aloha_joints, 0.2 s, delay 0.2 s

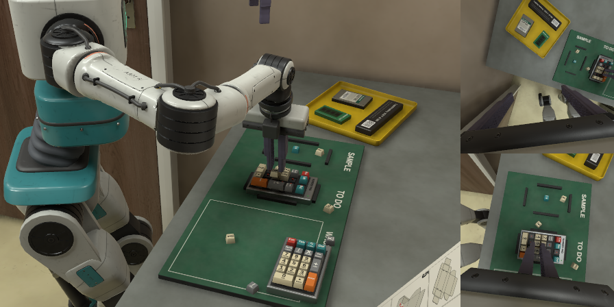R joints 89 56 -97 112 -91 68 -8, 453 -194 875, 11 24 -97, 89 -45 -1, 14. L joints 115 35 -92 86 -70 104 -127, 480 180 1100, 0 0 -100, 0 -100 0, 128. Torso joints 342. Base. Camera 182 -1251 1580, 13 84 -53, 99 -15 1
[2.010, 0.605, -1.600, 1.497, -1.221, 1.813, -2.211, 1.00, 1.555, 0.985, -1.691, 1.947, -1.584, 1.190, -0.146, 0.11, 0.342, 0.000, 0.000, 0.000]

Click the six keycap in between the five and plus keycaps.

[2.010, 0.605, -1.600, 1.496, -1.221, 1.814, -2.212, 1.00, 1.551, 0.985, -1.694, 1.953, -1.597, 1.187, -0.144, 0.06, 0.342, 0.000, 0.000, 0.000]
